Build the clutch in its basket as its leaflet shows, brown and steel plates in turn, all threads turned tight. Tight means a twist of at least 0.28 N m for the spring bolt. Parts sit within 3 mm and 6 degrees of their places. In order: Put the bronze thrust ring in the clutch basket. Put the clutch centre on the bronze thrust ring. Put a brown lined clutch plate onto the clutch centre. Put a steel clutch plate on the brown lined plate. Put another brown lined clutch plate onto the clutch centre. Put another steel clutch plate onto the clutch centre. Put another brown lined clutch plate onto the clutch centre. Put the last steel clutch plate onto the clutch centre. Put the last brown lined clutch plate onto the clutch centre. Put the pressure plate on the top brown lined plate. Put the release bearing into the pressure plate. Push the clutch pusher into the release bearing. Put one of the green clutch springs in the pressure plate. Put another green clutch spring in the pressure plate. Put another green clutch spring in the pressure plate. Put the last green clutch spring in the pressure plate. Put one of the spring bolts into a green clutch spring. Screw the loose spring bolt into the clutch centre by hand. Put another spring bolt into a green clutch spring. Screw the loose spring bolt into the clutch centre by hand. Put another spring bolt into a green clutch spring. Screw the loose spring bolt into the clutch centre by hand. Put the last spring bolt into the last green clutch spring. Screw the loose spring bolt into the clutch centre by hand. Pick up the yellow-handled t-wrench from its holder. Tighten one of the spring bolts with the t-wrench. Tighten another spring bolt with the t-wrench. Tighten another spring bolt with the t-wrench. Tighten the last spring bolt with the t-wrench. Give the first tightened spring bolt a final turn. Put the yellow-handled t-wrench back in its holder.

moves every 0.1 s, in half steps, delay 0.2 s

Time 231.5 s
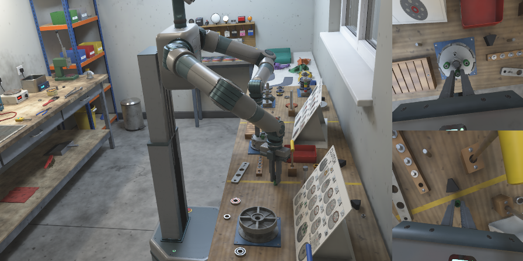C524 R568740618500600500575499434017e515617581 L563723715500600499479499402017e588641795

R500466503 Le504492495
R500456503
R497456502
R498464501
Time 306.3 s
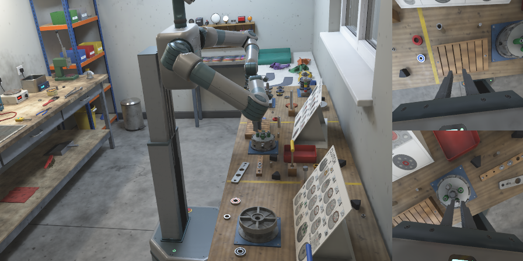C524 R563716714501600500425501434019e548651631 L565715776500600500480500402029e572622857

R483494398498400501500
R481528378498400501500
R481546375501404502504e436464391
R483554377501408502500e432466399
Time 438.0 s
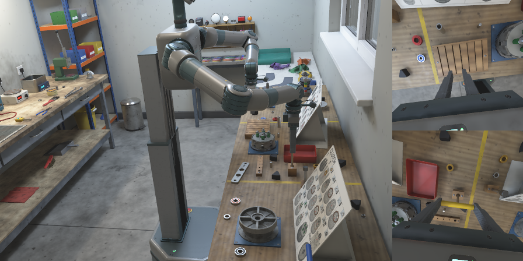C524 R592709639499600501479501402099e524627589 L565715776500600500480500402029e572622857

hold
R498498501500500500517
hold
hold
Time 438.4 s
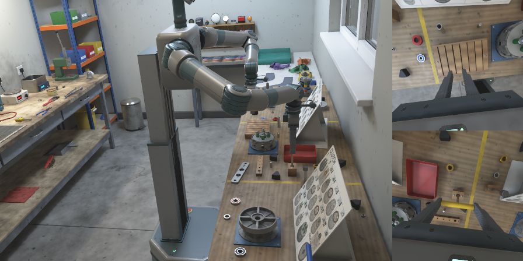C524 R592709639499600501479501402099e524627589 L565715776500600500480500402029e572622857

R497496500
R497484500
R496470501
R485450503
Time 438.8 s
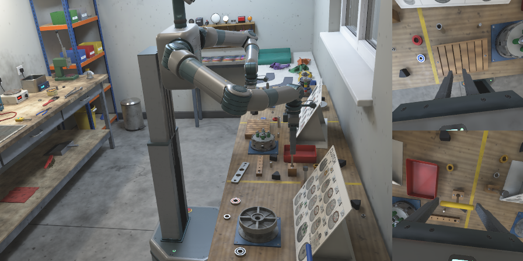C524 R592709639499600501479501402116e524627589 L565715776500600500480500402029e572622857

R469438508
R438434513e474466474
R412438519e463468470
R399442521e453472465
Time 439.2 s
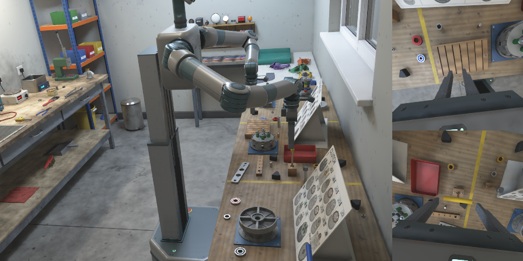C524 R589701639499600501479501402116e523624587 L565715776500600500480500402029e572622857

R399448521501500502512e457476472
R418460517
R442472512
R469486508
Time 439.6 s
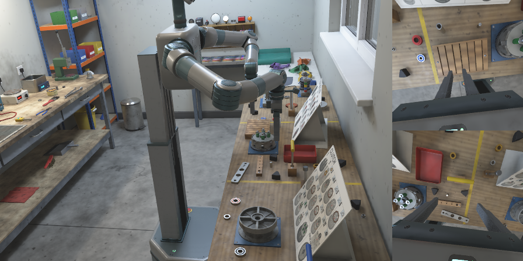C524 R573691643499600501479501402128e515618581 L565715776500600500480500402029e572622857

hold
hold
hold
hold
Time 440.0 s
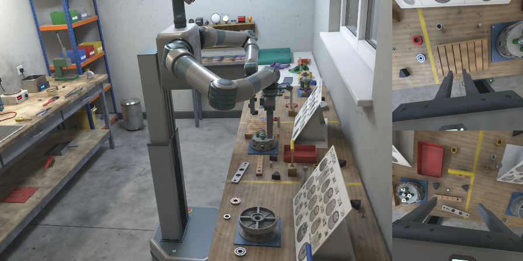C524 R567688644499600501479501402128e512617579 L565715776500600500480500402029e572622857

hold
hold
hold
hold
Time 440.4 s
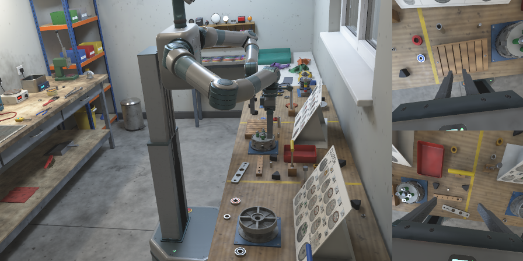C524 R567688644499600501479501402128e512617579 L565715776500600500480500402029e572622857

hold
hold
hold
hold
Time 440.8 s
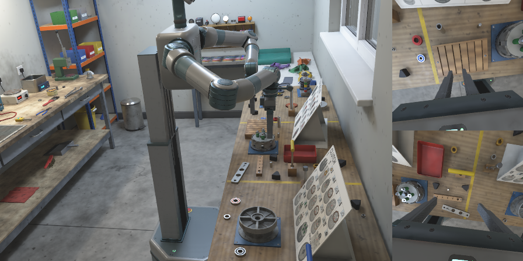C524 R567688644498600501479501402128e512617579 L565715776500600500480500402029e572622857

hold
hold
hold
hold
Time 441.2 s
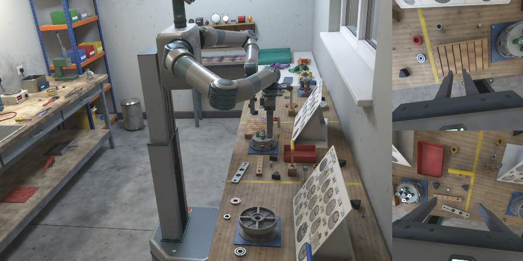C524 R567688644498600501479501402128e512617579 L565715776500600500480500402029e572622857

hold
hold
hold
hold
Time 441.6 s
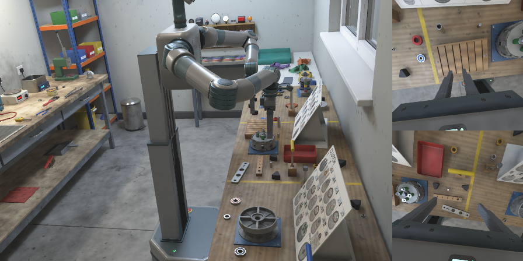C524 R567688644498600501479501402128e512617579 L565715776500600500480500402029e572622857

done
